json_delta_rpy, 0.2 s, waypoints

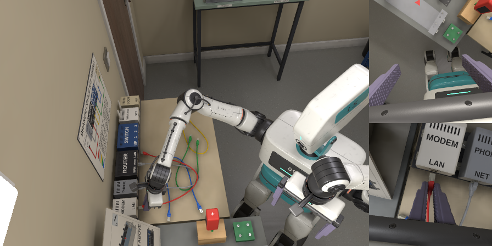R 578 -373 952, 26 -19 -95, -58 -81 0, 12. L 361 90 1260, 0 0 -100, 0 -100 0, 128. Base. Camera 764 76 2075, -42 -44 -79, -69 73 -4

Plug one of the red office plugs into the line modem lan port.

{"right": {"position": {"x": 5.4, "y": -4.6, "z": -1.4}, "rotation": {"roll": 0.0, "pitch": -0.3, "yaw": -0.1}, "grip": 0.00}, "left": {"position": {"x": -0.1, "y": 0.0, "z": 0.0}}, "base": {"forward": 0.1, "left": -0.1, "turn_left": 0.0}}
